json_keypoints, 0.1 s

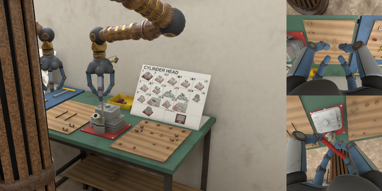R 414 206 219, 0 0 -100, -60 -80 0, 103, tips 0 -61 178, 14 0 178, 0 61 178, -13 0 178. L 308 524 189, 0 0 -100, -91 42 0, 46, tips 0 33 179, 33 0 179, 0 -33 179, -33 0 179. Base. Camera -441 -1088 807, 61 70 -36, 75 -66 0
{"right": {"points": [413.9, 206.3, 339.3, 450.7, 255.8, 219.5, 377.5, 157.2, 219.2], "thumb": [0.0, -61.0, 177.8], "index": [14.4, -0.4, 177.7], "middle": [-0.2, 61.5, 177.8], "ring": [-12.9, -0.2, 178.0]}, "left": {"points": [308.6, 524.7, 309.1, 278.3, 538.2, 189.1, 338.2, 510.7, 189.0], "thumb": [0.0, 32.9, 178.8], "index": [32.7, 0.2, 178.9], "middle": [0.1, -32.7, 178.6], "ring": [-32.7, -0.1, 179.0]}, "base": [0.0, 0.0, 0.000]}

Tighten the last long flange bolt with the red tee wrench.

{"right": {"points": [414.1, 206.2, 339.0, 446.7, 249.5, 219.0, 381.9, 162.9, 218.9], "thumb": [1.0, -31.0, 168.9], "index": [-20.4, -0.5, 151.8], "middle": [0.0, 20.4, 163.8], "ring": [18.2, -0.2, 154.9]}, "left": {"points": [309.0, 524.9, 309.0, 278.4, 538.5, 189.1, 338.7, 510.9, 188.9], "index": [33.2, 0.1, 178.9], "middle": [0.1, -33.0, 178.7], "ring": [-33.1, -0.2, 179.1]}, "base": [-0.1, -0.1, 0.000]}
